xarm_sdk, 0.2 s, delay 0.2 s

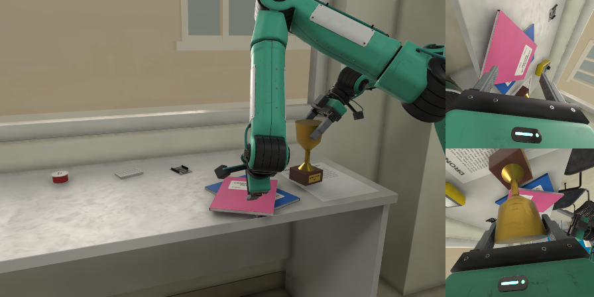R 423 338 929, 7 67 -74, -99 10 -1, 87. L 292 588 853, 80 -16 -58, 57 -12 81, 85. Camera -514 945 1198, 90 -32 -29, -33 -94 0
right.set_servo_cartesian([422.7, 338.5, 929.3, -179.6, 42.2, -95.5])
right.set_gripper_position(672)
left.set_servo_cartesian([292.2, 588.2, 852.7, 125.6, -0.3, 78.3])
left.set_gripper_position(657)

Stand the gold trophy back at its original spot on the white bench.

right.set_servo_cartesian([422.6, 338.2, 930.3, -179.6, 42.2, -95.5])
right.set_gripper_position(596)
left.set_servo_cartesian([313.3, 551.2, 859.7, 132.1, 15.9, 77.9])
